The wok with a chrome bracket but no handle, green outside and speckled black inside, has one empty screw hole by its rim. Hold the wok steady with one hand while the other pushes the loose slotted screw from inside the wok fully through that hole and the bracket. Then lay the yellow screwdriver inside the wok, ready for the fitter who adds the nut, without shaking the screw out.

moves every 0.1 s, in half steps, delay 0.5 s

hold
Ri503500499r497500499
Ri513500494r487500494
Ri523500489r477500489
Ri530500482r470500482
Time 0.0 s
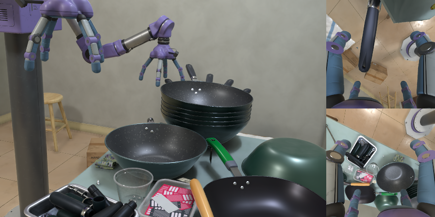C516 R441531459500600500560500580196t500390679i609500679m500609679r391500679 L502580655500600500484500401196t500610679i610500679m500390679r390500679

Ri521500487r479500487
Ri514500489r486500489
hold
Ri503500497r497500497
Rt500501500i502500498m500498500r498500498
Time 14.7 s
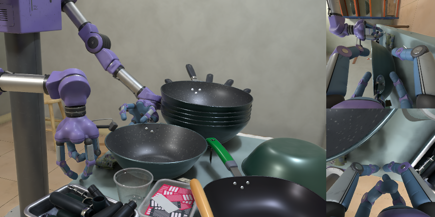C516 R444619470512598487430499428021t500480679i522500679m500520679r526500613 L478607545477514404433570526087t500554679i553500678m500447678r447500678

R489502512486500484500
hold
hold
hold
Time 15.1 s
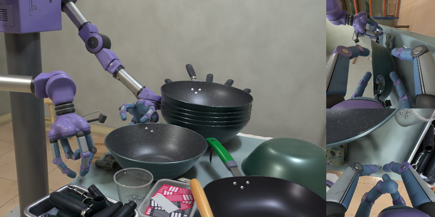C516 R441618472531590469430500429021t500480679i522500679m500520679r526500613 L478607545477514404433570526087t500554679i553500678m500447678r447500678

Rt500490499i535500509m500499491r486500531
Rt500488491i608500491m500500484r422500571
Rt500489485i616500476r344500547
Rt500494487r346500506
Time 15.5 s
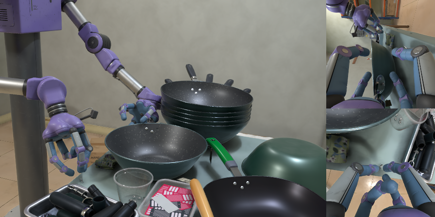C516 R440618474540583461430500429021t500480679i522500679m500520679r526500613 L478608545477514404433570526087t500554679i553500678m500447678r447500678

Rt500503494
Rt500505498
hold
Rt500502499
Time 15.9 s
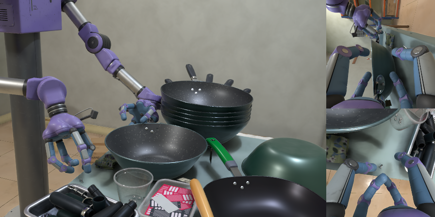C516 R440618474540583461430500429031t500468667i628500671m500519663r418500686 L478608545477514404433570526087t500554679i553500678m500447678r447500678

Rt500504500
Rt500506500
Rt500505500
Rt500501499m500498499
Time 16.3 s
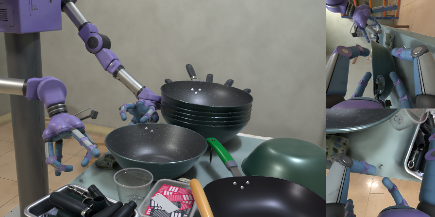C516 R440618474540583461430500429028t500472663i645500658m500520663r355500658 L478608545477514404433570526087t500554679i553500678m500447678r447500678

Rt500503497i498500502m500494496r504500503
Rt500502499i499500500m500498499r501500500
Rt500504499i498500502m500496498r504500503
Rt500505498i494500505m500494496r506500505
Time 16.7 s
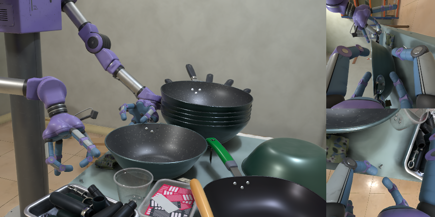C516 R440618474540583461430500429022t500478663i646500658m500520663r354500658 L478608545477514404433570526087t500554679i553500678m500447678r447500678

Rt500499501i505500496m500504502r497500498
R502502499t500498502i505500496
R513510491498504499500
R523518483498510499500t500499501
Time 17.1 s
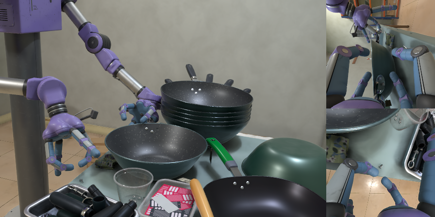C516 R440618474540583461430500429016t500481661i642500661m500516661r357500659 L478608545477514404433570526087t500554679i553500678m500447678r447500678

R521522485500510500500i501500499
R513524489500506500500
R508522494
R504518499500502500500
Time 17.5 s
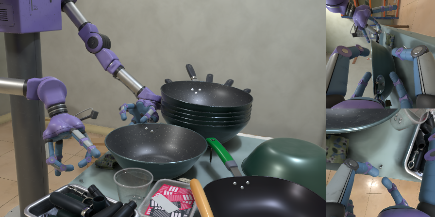C516 R441619473539583460429500429019t500481662i645500658m500519662r355500658 L478607545477514404434570526087t500554679i553500678m500447678r447500678

R500514500
R500512500
hold
hold
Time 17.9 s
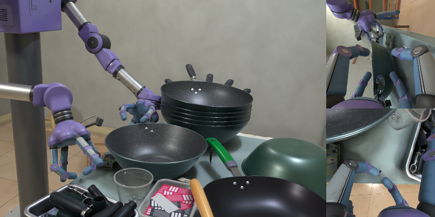C516 R444625471537583458426500433020t500480662i645500659m500520662r354500658 L478608545477514404433570526087t500554679i553500678m500447678r447500678

hold
Rt500505500m500496500
hold
Rt500505500m500495500
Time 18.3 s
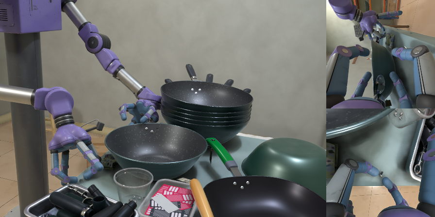C516 R444627471537583458425500434020t500480662i645500659m500520662r354500658 L478608545477514404433570526087t500554679i553500678m500447678r447500678

Rt500505500m500495500
Rt500505500m500495500
Rt500505500m500495500
Rt500500499m500499499
Rt500502497i499500500m500496496r503500503
